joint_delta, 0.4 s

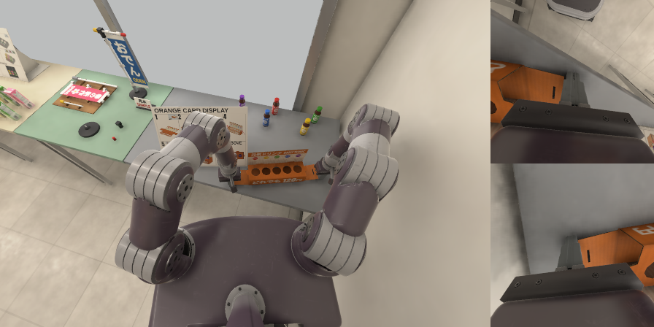R joints 29 60 23 84 0 12 -32, 408 -385 12, 1 -1 -100, -5 100 -1, 0. L joints -23 45 49 75 0 11 25, 389 50 12, 0 0 -100, -4 100 0, 0. Torso joints 825. Base. Camera 9 -4 864, 50 -2 -87, -4 -100 0

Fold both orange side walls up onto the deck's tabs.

R495491504510500494506501 L490497495499500508511505 B500500500
